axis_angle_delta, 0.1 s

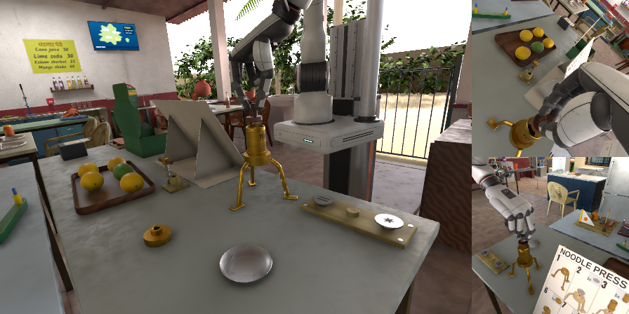R 474 217 1056, 2 0 -100, 42 -91 0, 7, tips 21 52 176, 34 79 178, 9 82 178, -14 61 79, -31 60 72. Base. Camera 797 739 1115, -43 -85 -30, -88 47 -9

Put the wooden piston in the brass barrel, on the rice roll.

position: -0.1 0.0 0.0; rotation: 0.16 0.98 -0.12 0.6; gripper: 0.0; thumb: 0.0 0.8 -0.2; index: -0.1 -0.4 -0.1; middle: -0.1 -0.5 -0.2; ring: -0.1 0.0 0.0; little: 0.1 0.0 0.0
base: 0.0 0.0 0.0
